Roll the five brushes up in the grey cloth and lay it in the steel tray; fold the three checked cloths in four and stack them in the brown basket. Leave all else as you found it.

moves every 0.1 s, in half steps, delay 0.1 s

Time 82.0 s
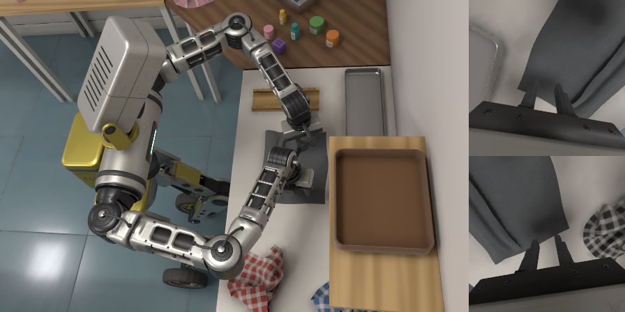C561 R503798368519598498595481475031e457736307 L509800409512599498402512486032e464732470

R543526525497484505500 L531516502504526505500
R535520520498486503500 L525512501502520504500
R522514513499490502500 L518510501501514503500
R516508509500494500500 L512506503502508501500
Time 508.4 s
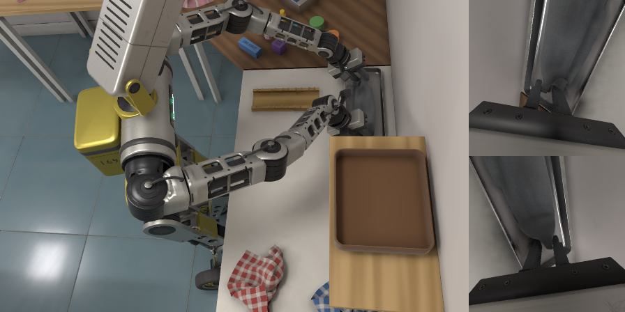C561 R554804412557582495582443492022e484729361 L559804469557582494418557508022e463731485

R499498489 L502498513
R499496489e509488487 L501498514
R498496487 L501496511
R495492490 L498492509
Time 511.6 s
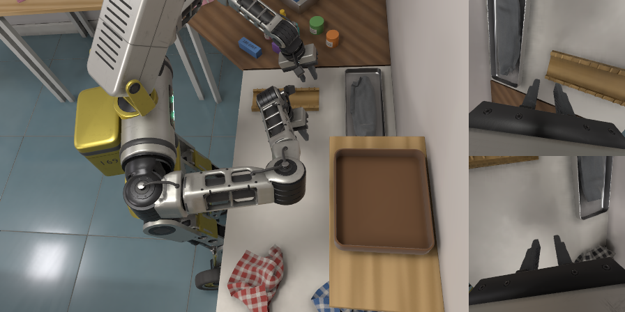C561 R504786406533594496594466491028e494712340 L514784460531595497405531509029e443714507

L501500499 B497500463
R500500497 B497500450
B496500439
R501500498 L501500498 B495500432
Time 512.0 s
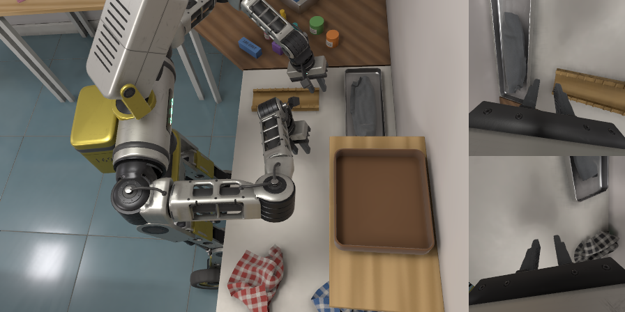C561 R504786393533594492592466479028e488712331 L522784445530595493407531521029e455714502

L499500497 B494501430
B494501431
B495500435
B496500443
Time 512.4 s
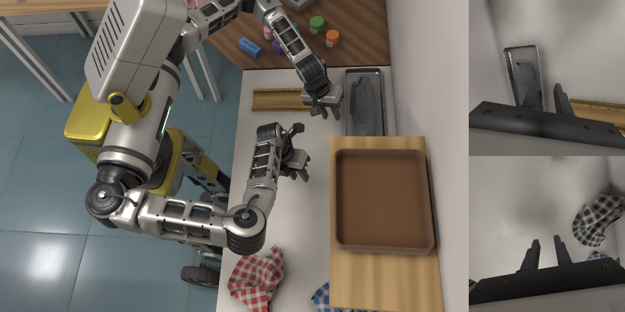C561 R501786371530594485585466461028e472712314 L529784419528595487413531540029e475714488

B497500455
L501500503 B498500469
B499500484
R501500502 L501500504
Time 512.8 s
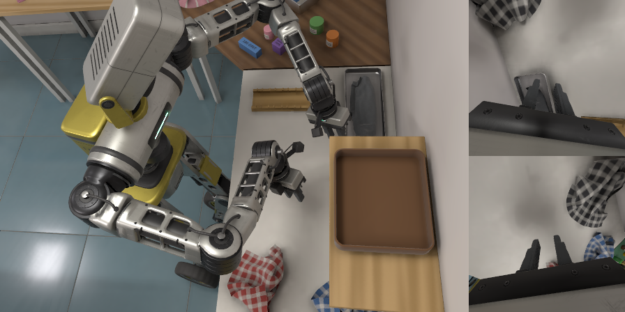C561 R497786359528594482580466450028e459712304 L531784402526595484419531550029e488715476

L499500504
R499500502
hold
hold
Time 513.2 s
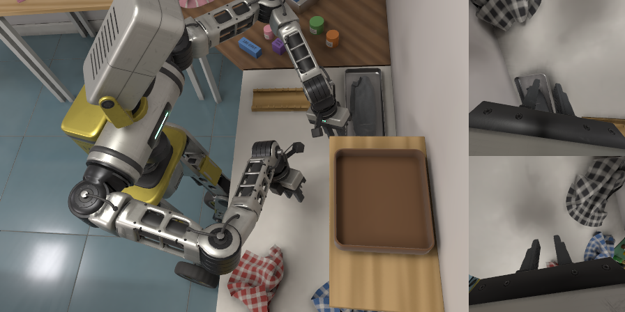C561 R497786359528594482580466450028e459712304 L531784403526595484419531550029e488714476

hold
E497500
E480498
E450496
E416494
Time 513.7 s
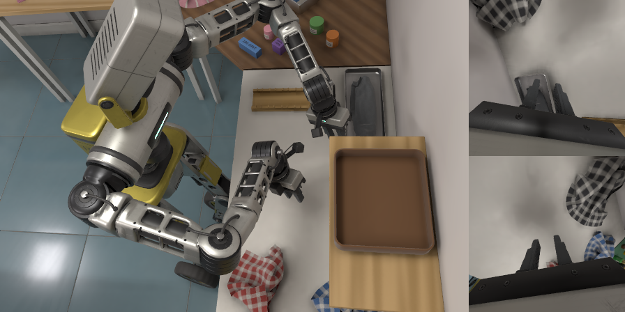C561 R497786359528594482580466450028e459712304 L531784403526595484419531550029e488714476

E390492
E378491
E385491
E409493
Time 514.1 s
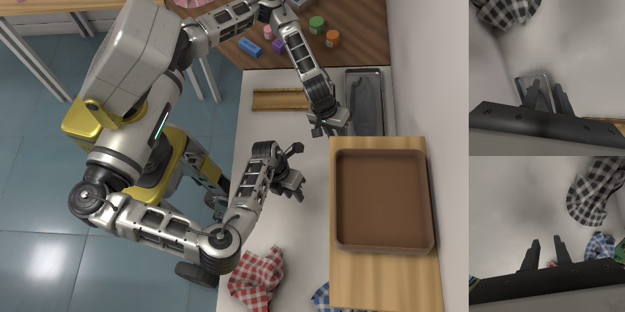C561 R497786359528594482580466450028e459712304 L531784403526595484419531550029e488714476

E444496
hold
hold
hold
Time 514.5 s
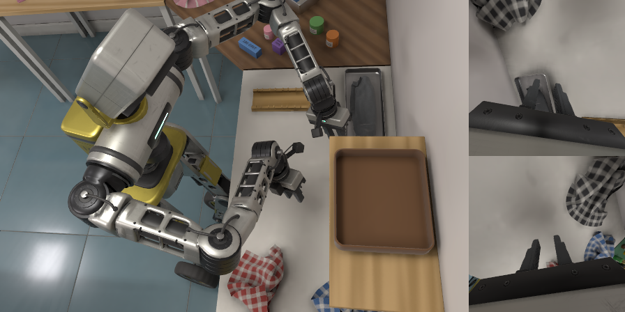C561 R497786359528594482580466450028e459712304 L531784403526595484419531550029e488714476

hold
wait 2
R497500495500496500500 L495500496
R496500488501494502500 L488500490501500502500
R493498479502488504500 L478502484
